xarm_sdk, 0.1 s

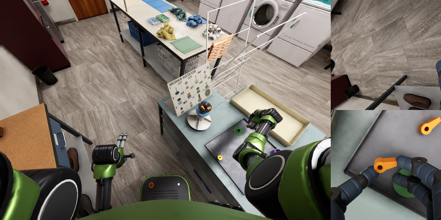R 504 -646 60, -3 0 -100, -95 31 3, 18, tips 0 -18 145, 12 20 147, -12 15 145. L 316 223 193, 64 0 -77, -77 1 -64, 126, tips 0 75 145, 12 -74 147, -12 -74 147. Base. Camera 102 -4 915, 54 -1 -84, -3 -100 0
right.set_servo_cartesian([504.2, -645.6, 60.4, 178.6, -0.8, -108.1])
right.set_gripper_position(122)
right.move_thumb(0.0, -17.6, 145.4)
right.move_index(11.5, 20.5, 146.7)
right.move_middle(-11.5, 14.8, 145.0)
left.set_servo_cartesian([316.2, 223.3, 192.5, -140.3, 0.1, -90.6])
left.set_gripper_position(850)
left.move_thumb(0.0, 75.2, 145.4)
left.move_index(11.5, -74.1, 146.5)
left.move_middle(-11.5, -74.1, 146.5)
base.move(0.0, 0.0, 0.0)

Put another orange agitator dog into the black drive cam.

right.set_servo_cartesian([512.6, -609.4, 103.5, 178.5, -0.7, -81.0])
right.set_gripper_position(23)
right.move_thumb(0.0, -13.7, 143.6)
right.move_index(11.5, 13.4, 144.7)
right.move_middle(-11.5, 14.4, 144.8)
left.set_servo_cartesian([316.5, 223.2, 192.4, -140.3, 0.1, -90.6])
base.move(-0.1, 0.0, 0.0)
